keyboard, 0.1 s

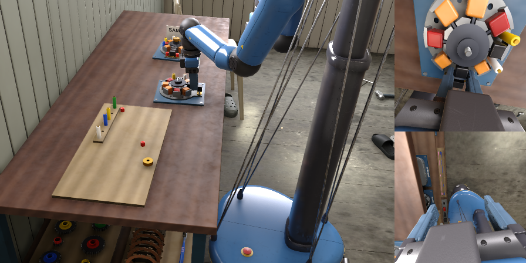R 304 676 1757, 0 100 0, 99 0 12, 94. L 27 740 1442, 11 99 0, 5 0 100, 27. Base. Camera 783, 3 55 83, 100 -5 0

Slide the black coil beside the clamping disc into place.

L> x27
